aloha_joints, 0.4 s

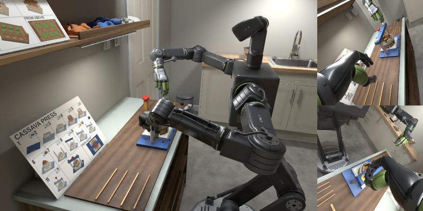R joints 101 35 -94 81 133 -84 -75, 461 -111 242, 0 -2 -100, -50 87 -1, 21, tips 15 28 124, 24 63 125, 6 64 125, -10 43 56, -22 42 51. L joints 122 96 -114 113 124 -58 -44, 391 333 238, 15 -21 -97, -56 79 -26, 35, tips 15 -22 124, 24 -72 125, 6 -72 125, -10 -40 66, -21 -39 60. Torso joints 431. Base. Camera 164 1076 699, 24 -88 -40, -96 -27 0
[2.132, 1.668, -1.987, 1.977, 2.168, -1.009, -0.766, 0.37, 0.015, -0.022, 0.124, 0.024, -0.072, 0.125, 0.006, -0.072, 0.125, -0.010, -0.040, 0.066, -0.021, -0.039, 0.060, 1.756, 0.619, -1.638, 1.415, 2.326, -1.469, -1.308, 0.22, 0.015, 0.028, 0.124, 0.024, 0.063, 0.125, 0.006, 0.064, 0.125, -0.010, 0.043, 0.056, -0.022, 0.042, 0.051, 0.431, 0.000, 0.000, 0.000]

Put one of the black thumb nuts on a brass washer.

[2.132, 1.668, -1.987, 1.976, 2.168, -1.009, -0.767, 0.37, 0.015, -0.021, 0.125, 0.024, -0.073, 0.126, 0.006, -0.072, 0.125, -0.010, -0.040, 0.066, -0.021, -0.039, 0.059, 1.752, 0.618, -1.638, 1.416, 2.324, -1.466, -1.309, 0.07, 0.016, 0.045, 0.119, 0.023, 0.055, 0.122, 0.006, 0.057, 0.122, -0.010, 0.043, 0.056, -0.021, 0.042, 0.052, 0.431, 0.000, 0.000, 0.000]
